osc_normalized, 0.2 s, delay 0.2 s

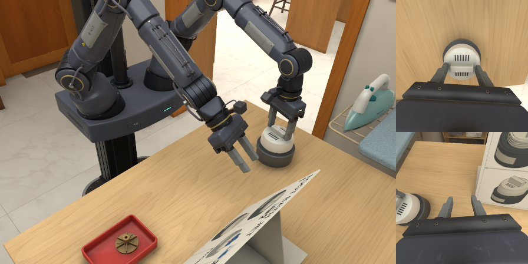R 645 -32 969, 68 19 -71, 27 -96 0, 44. L 600 164 949, 0 -1 -100, -98 21 0, 66. Base. Camera 1019 -581 1591, -56 54 -63, 68 74 3

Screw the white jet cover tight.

[0.000, -0.002, 0.000, 0.000, 0.000, 0.000, 0.21, 0.000, 0.000, 0.000, 0.004, 0.002, 0.624, -0.19, 0.000, 0.000, 0.000]
